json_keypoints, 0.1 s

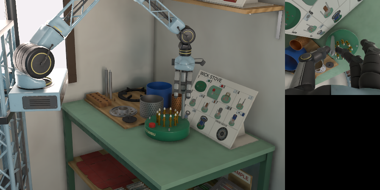R 751 253 1022, 0 1 -100, -24 -97 -1, 13, tips 0 -19 176, 30 94 176, 0 17 177, -30 94 176. Base. Camera 386 -1726 1717, 7 94 -34, 100 -8 1
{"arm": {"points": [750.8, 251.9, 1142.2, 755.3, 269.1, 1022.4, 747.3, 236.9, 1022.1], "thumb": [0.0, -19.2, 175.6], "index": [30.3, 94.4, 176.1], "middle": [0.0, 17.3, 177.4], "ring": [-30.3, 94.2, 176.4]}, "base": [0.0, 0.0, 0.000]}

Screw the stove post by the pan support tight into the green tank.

{"arm": {"points": [750.7, 253.4, 1140.5, 760.1, 268.9, 1020.7, 741.7, 239.9, 1020.4], "thumb": [0.0, -20.0, 175.5], "index": [30.3, 94.6, 175.8], "middle": [0.0, 18.2, 177.3], "ring": [-30.3, 94.2, 176.3]}}
